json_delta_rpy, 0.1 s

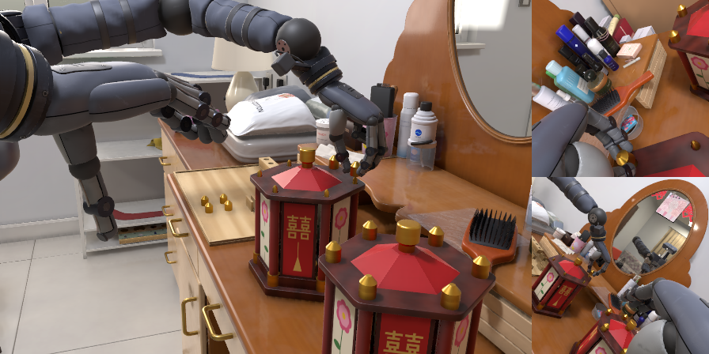R 401 -330 322, 34 37 -86, 58 64 50, 96, tips 15 -12 123, 21 106 124, 4 106 125, -13 107 122, -28 104 102. L 670 37 209, 3 -2 -100, -86 52 -4, 10, tips 16 -35 124, 23 -60 125, 6 -59 125, -10 -43 55, -22 -42 51. Base. Camera 464 -749 462, 7 94 -32, 100 -7 1

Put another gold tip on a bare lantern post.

{"left": {"position": {"x": 0.1, "y": -0.2, "z": -2.6}, "grip": 0.00}}
